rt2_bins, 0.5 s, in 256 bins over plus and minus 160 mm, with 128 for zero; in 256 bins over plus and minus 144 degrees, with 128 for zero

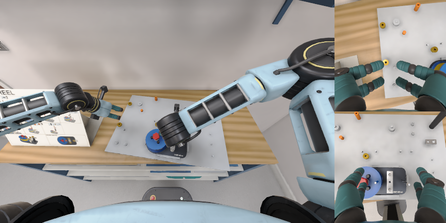R 369 -32 145, 47 -8 -88, -14 -99 2, 109, tips 19 -63 132, 19 63 131, -19 63 131, -19 -63 131. L 464 265 145, 41 -11 -90, -25 -97 0, 21, tips 19 18 109, 19 -18 109, -19 -19 109, -19 19 109. Base. Head 0 52. Camera 129 2 583, 62 0 -78, 0 -100 0

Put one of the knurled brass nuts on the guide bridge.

0 146 141 120 128 127 128 98 128 140 128 128 116 128 128 116 128 128 140 128 128 128 128 128 128 128 208 128 128 128 128 128 128 128 128 128 128 128 128 128 128 128 128 128
